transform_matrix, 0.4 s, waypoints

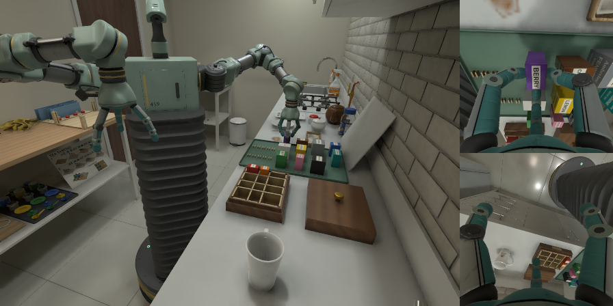R 422 -121 283, 0 0 -100, -70 71 0, 142, tips 0 -82 146, 71 41 146, -71 41 146. L 81 592 86, 1 0 -100, 4 100 0, 34, tips 0 25 146, 22 -13 146, -21 -12 146. Base. Camera 1082 -7 533, -86 25 -44, 27 96 1
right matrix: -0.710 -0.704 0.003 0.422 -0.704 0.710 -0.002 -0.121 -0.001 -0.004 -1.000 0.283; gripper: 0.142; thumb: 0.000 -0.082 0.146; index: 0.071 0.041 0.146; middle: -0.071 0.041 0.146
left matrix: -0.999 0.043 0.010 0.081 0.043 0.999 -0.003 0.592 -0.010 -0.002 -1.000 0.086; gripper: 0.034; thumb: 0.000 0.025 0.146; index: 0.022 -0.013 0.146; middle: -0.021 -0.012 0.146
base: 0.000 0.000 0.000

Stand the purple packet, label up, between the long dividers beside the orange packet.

right matrix: -0.710 -0.704 0.003 0.422 -0.704 0.710 -0.001 -0.121 -0.002 -0.003 -1.000 0.283
left matrix: -0.999 0.043 0.010 0.112 0.043 0.999 -0.003 0.564 -0.010 -0.003 -1.000 0.158; gripper: 0.019; thumb: 0.000 0.018 0.143; index: 0.012 -0.004 0.141; middle: -0.013 -0.007 0.143
